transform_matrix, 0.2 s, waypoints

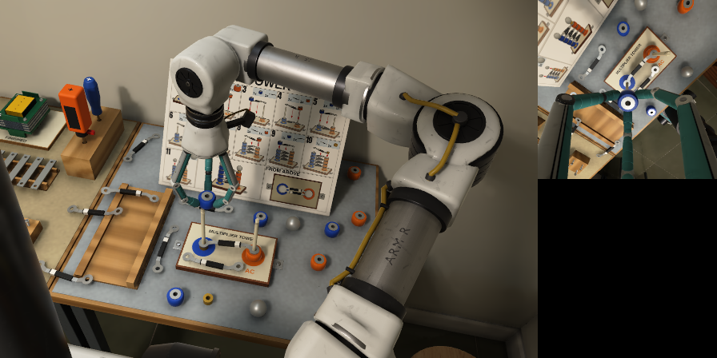R 482 -7 176, 1 0 -100, -98 -18 -1, 28, tips 0 -20 199, 17 10 200, -18 11 199. Base. Camera -75 -163 870, 67 5 -74, 17 -98 9
matrix: 0.179 -0.984 0.006 0.482 -0.984 -0.179 -0.005 -0.007 0.006 -0.005 -1.000 0.176; gripper: 0.028; thumb: 0.000 -0.020 0.199; index: 0.017 0.010 0.200; middle: -0.018 0.011 0.199
base: 0.000 0.000 0.000

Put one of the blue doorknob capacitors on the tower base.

matrix: 0.179 -0.984 0.003 0.476 -0.984 -0.179 0.000 0.001 0.001 -0.003 -1.000 0.173; gripper: 0.012; thumb: 0.000 -0.013 0.197; index: 0.003 0.001 0.195; middle: -0.007 0.005 0.196
